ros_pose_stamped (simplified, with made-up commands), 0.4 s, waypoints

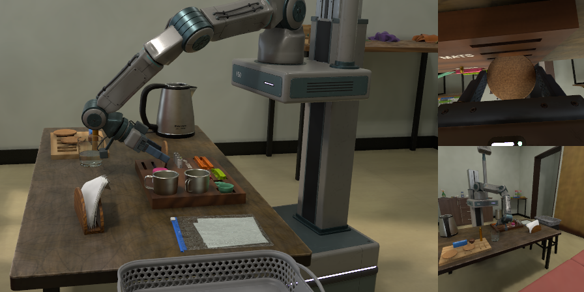R 467 50 64, -83 13 -54, -16 -99 1, 79. Base. Camera 985 1555 512, -41 -88 -26, -91 41 4
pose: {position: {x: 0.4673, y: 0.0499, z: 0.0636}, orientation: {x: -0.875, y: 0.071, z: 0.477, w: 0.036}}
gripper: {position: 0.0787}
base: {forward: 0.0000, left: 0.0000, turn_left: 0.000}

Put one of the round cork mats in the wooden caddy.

pose: {position: {x: 0.4684, y: 0.0496, z: 0.0608}, orientation: {x: -0.868, y: 0.071, z: 0.491, w: 0.038}}
gripper: {position: 0.0720}
base: {forward: -0.0001, left: 0.0000, turn_left: 0.001}
